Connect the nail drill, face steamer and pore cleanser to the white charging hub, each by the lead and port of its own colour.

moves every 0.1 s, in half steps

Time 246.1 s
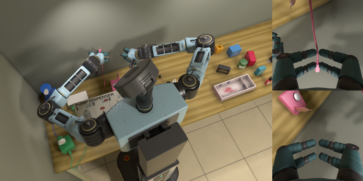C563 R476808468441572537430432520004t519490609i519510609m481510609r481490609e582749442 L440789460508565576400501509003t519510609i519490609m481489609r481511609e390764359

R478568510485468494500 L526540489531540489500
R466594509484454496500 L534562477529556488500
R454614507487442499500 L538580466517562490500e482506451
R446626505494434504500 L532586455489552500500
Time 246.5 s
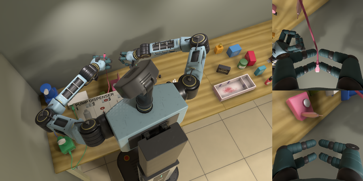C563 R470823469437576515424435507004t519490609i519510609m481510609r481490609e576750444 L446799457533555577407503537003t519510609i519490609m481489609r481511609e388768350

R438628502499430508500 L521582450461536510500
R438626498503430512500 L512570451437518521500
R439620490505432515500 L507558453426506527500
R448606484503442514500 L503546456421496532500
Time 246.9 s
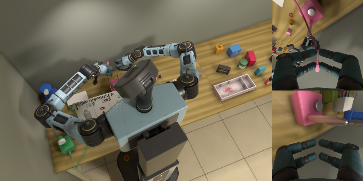C563 R460842469432573491430432479004t519490609i519510609m481510609r481490609e562766444 L448811449533578553411507545003t519510609i519490609m481489609r481511609e388764354

R456588481502456512500 L499540456420490536500
R465570479501470509500 L496536459419488537500e556464600
R470558479 L495534461419486537500
R474550480501492503500 L494534463419484537500
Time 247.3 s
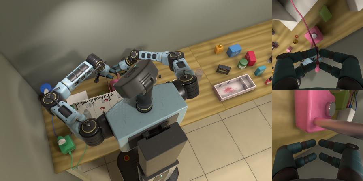C563 R454854466431570480438429467004t519490609i519510609m481510609r481490609e549779439 L447818443515598516407508536003t519510609i519490609m481489609r481511609e395759368

R477544484 L494534463419484537500
R484534482 L493534465422484536500
R490522483 L494532467427486534500
R495510487 L496524472443490528500
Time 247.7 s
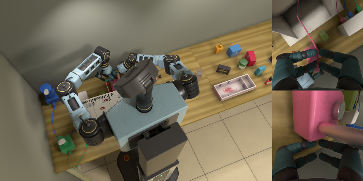C563 R451859464431570479438429467004t519490609i519510609m481510609r481490609e543782436 L445824437497597476403504526003t519510609i519490609m481489609r481511609e409758382

L499516478458492521500
hold
R500498496
hold
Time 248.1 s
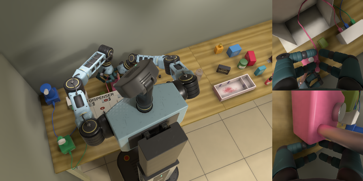C563 R451860463431570479438429467004t519490609i519510609m481510609r481490609e543783435 L445825435491592462403500523003t519510609i519490609m481489609r481511609e417759387

hold
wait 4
R502496496
hold
hold
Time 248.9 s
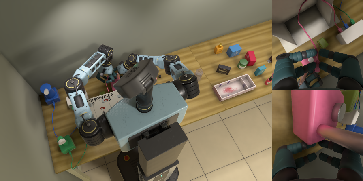C563 R451860463431570479438429467004t519490609i519510609m481510609r481490609e543783436 L445825435491592462403500523003t519510609i519490609m481489609r481511609e418759387

hold
L508506492500498500500
L514516488502494501500
L528534479504488500500
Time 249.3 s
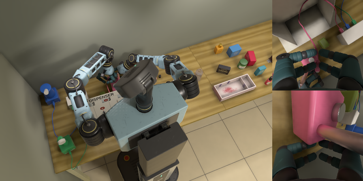C563 R451859463431570479438429467004t519490609i519510609m481510609r481490609e544783436 L446826434492592462402500521003t519510609i519490609m481489609r481511609e418759387

L540548473507482499500
Ri500501500 L551560467510478498500
L556566465512476498500
L557568463512474498500
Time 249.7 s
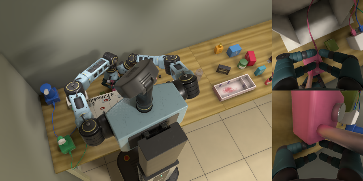C563 R451860463431570479438429467004t519490609i519510609m481510609r481490609e544783436 L454836430496594466400499510003t519510609i519490609m481489609r481511609e417764385

L558568461512474498500
L554568464512474498500
L546568469513474499500
L532566476515472500500
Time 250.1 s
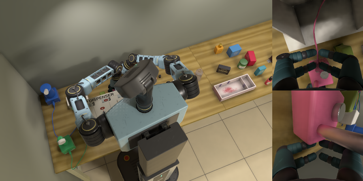C563 R451859463431570479438429467004t519490609i519510609m481510609r481490609e543783436 L462847425500596472400499495003t519510609i519490609m481489609r481511609e417770383

L519568482517470501500
L510566487519470501500
L505564489521470502500
L504554491517474501500
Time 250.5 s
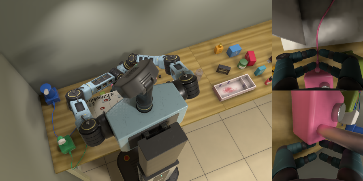C563 R451860463431570479438429467004t519490609i519510609m481510609r481490609e543783436 L464858423503598482402499479003t519510609i519490609m481489609r481511609e416775379

L503540493514480502500
L502524494
Ri500500501 L502512496
hold
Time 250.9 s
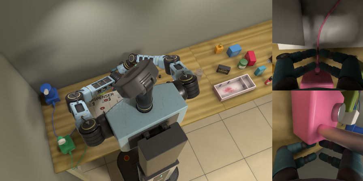C563 R451859463431570479438429467004t519490609i519510609m481510609r481490609e543783436 L464862423503599487404500473003t519510609i519490609m481489609r481511609e415777377

hold
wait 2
L499500502504498500500
L500502504508498501500
L499504508512498503500
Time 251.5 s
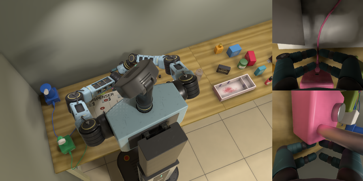C563 R451859463431570479438429467004t519490609i519510610m481510609r481490609e543783436 L464862423503599488404500472003t519510609i519490609m481489609r481511609e415778377

L499504508514500504500
Ri500500499 L500502506
hold
hold
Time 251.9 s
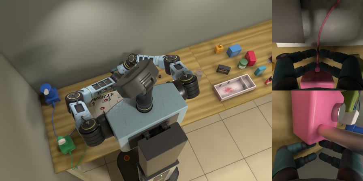C563 R451859463431570479438429467004t519490609i519510609m481510609r481490609e543783436 L464863425502600494404500472003t519510609i519490609m481489609r481511609e415778377

hold
hold
L498500499
L497502501
hold
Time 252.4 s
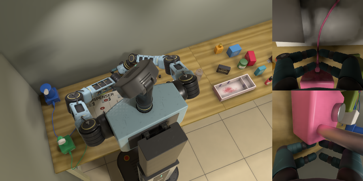C563 R451859463431570479438429467004t519490609i519510609m481510609r481490609e543783436 L464863425502600494404500472003t519510609i519490609m481489609r481511609e415778377

hold
hold
Ri500500501
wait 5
L500500500
L501502503
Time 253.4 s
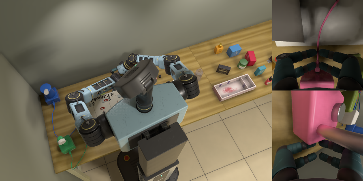C563 R451859463431570479438429467004t519490609i519510609m481510609r481490609e543783436 L464863425502600494404500472003t519510609i519490609m481489609r481511609e415778377

L500502504
L500502506
L499500508
Ri500501499 L498500510
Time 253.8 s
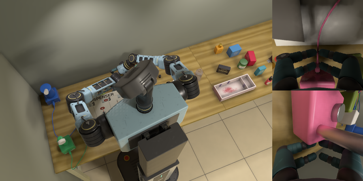C563 R451859463431570479438429467004t519490609i519510609m481510609r481490609e543783436 L464864426502600494404500472003t519510609i519490609m481490609r481511609e416778377

L495498511
L495498513
L495498517
Ri500501500 L494500519
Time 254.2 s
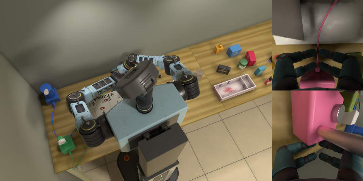C563 R451859463431570480438429467004t519490609i519510608m481510609r481490609e543783435 L463864427502600494404500472003t519510609i519490609m481490609r481511609e416778378

L494500519
Ri500501501 L495498517
L492498518
L492498518
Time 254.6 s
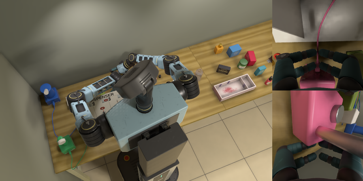C563 R451859464431570480438429467003t519490609i519509609m481510609r481490609e542783435 L463864428502600495404500472003t519510609i519490609m481490609r481511609e417778378

L492498518
Ri500502501 L496498516
L494498515
L494500515
